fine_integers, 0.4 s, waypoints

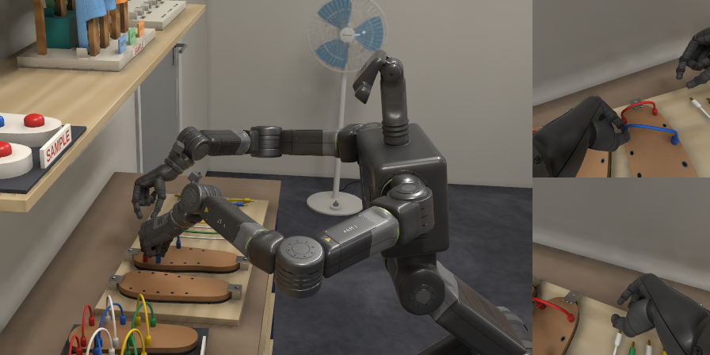R 666 -70 86, 7 46 -88, 99 -15 0, 10, tips 15 29 124, 15 64 126, 7 44 74, -10 40 66, -22 40 59. L 623 109 67, 1 -35 -94, -100 1 -2, 0, tips 16 -38 125, 17 -53 126, 6 -44 70, -10 -40 62, -22 -39 56. Base. Camera 469 1746 911, -6 -93 -37, -100 5 3
66620,-6990,8561,-21100,-18047,-5226,976,1510,2914,12417,1534,6421,12568,667,4360,7446,-1009,4038,6593,-2157,3954,5909,62349,10923,6745,20199,-20409,3864,0,1589,-3763,12535,1713,-5310,12609,644,-4364,7040,-992,-4036,6228,-2152,-3940,5634,0,0,0

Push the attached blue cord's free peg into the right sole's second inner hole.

66610,-6971,8639,-21105,-18043,-5225,987,1496,2926,12433,1522,6406,12566,663,4356,7450,-1012,4042,6610,-2131,3913,5869,62228,10862,5529,20208,-20383,3564,0,1635,-4864,12155,1847,-4296,12231,643,-4364,7029,-1000,-4051,6220,-2126,-3936,5617,-8,10,4
